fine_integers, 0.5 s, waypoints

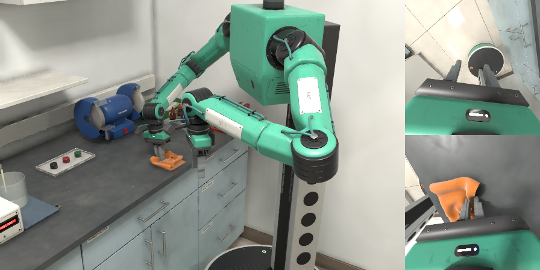R 400 -282 16, -10 12 -99, 64 -75 -16, 10. L 387 278 244, 0 -1 -100, -1 -100 1, 54. Base. Camera 685 1357 832, -25 -88 -39, -96 27 1
40019,-28196,1575,-28078,-10287,719,965,38710,27760,24384,31362,-103,-69,5394,0,0,0

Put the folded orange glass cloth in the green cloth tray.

39165,-27401,4628,-28991,-10606,338,507,38723,27718,24395,31368,-103,-68,5394,22,13,1
